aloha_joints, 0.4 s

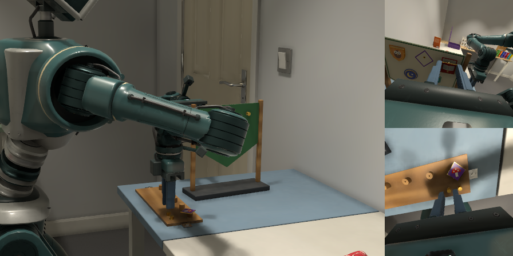R joints 73 43 -97 132 -112 85 -83, 296 -126 44, 0 1 -100, -12 -99 -1, 21. L joints 46 40 -48 92 141 -55 -78, 482 44 235, -2 -100 0, -100 2 0, 35. Torso joints 364. Base. Camera -292 -1390 522, 45 87 -20, 89 -46 1
[0.801, 0.696, -0.838, 1.602, 2.457, -0.959, -1.364, 0.32, 1.271, 0.750, -1.684, 2.298, -1.947, 1.475, -1.450, 0.19, 0.364, 0.000, 0.000, 0.000]

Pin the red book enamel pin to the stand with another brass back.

[0.800, 0.689, -0.837, 1.598, 2.456, -0.961, -1.366, 0.00, 1.272, 0.742, -1.687, 2.293, -1.944, 1.485, -1.446, 0.19, 0.364, 0.000, 0.000, 0.000]
